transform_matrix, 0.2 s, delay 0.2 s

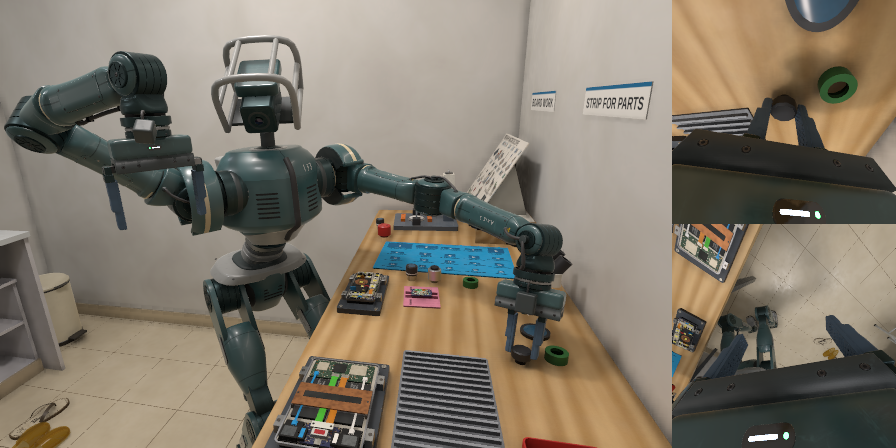R 337 -343 332, 0 0 -100, 0 -100 0, 110. L 667 181 29, 8 -24 -97, 95 30 0, 33. Base. Camera 993 -462 484, -79 55 -29, 58 81 -5
right matrix: 1.000 0.000 0.000 0.337 0.000 -1.000 0.000 -0.343 0.000 0.000 -1.000 0.332; gripper: 0.110
left matrix: -0.290 0.954 0.077 0.667 0.924 0.300 -0.236 0.181 -0.248 0.003 -0.969 0.029; gripper: 0.033
base: 0.000 0.000 0.000

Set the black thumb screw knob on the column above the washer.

left matrix: -0.290 0.954 0.078 0.655 0.924 0.300 -0.236 0.175 -0.249 0.003 -0.969 0.091; gripper: 0.001
